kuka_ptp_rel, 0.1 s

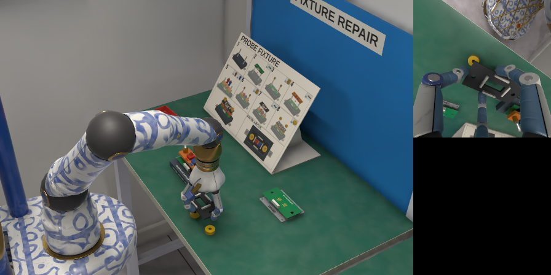R joints 74 37 80 124 -44 58 -69, 409 -56 70, -1 2 -100, -17 98 2, 59, tips 0 -36 146, 32 18 147, -34 20 146. Torso joints 498. Base. Camera -8 -1093 1131, 30 75 -60, 93 -37 0

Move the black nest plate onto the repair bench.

PTP_REL {A1 -0.80, A2 0.75, A3 -2.13, A4 0.67, A5 -1.65, A6 -1.55, A7 0.46}
GRIP(44.2)
